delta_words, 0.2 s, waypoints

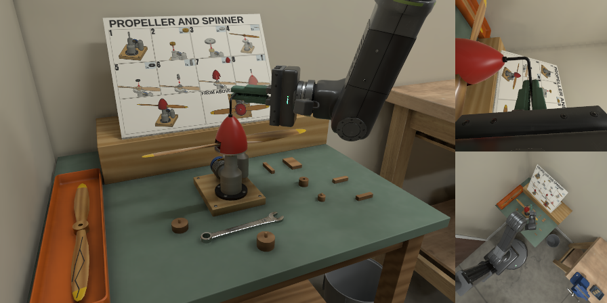R 19 169 655, -95 0 33, 0 -100 -1, 3. Base. Camera 396, -1 42 91, 100 1 0

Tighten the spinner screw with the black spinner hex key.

R right 8 near 3 cw 10 close 3 B500500500
